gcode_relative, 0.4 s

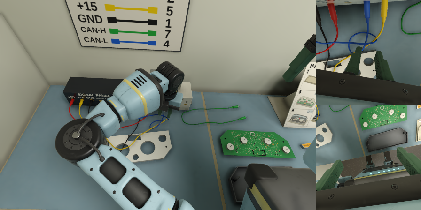R 364 29 439, 0 0 -100, 0 -100 0, 110. L 494 321 95, 0 -1 -100, -28 -96 1, 28. Base. Camera 97 369 662, 61 -3 -79, 2 -100 5

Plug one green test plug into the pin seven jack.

T2 G91 G1 X34.1 Y-108.3 Z0.0 A0.2 B-0.1 C-17.5 S27.6
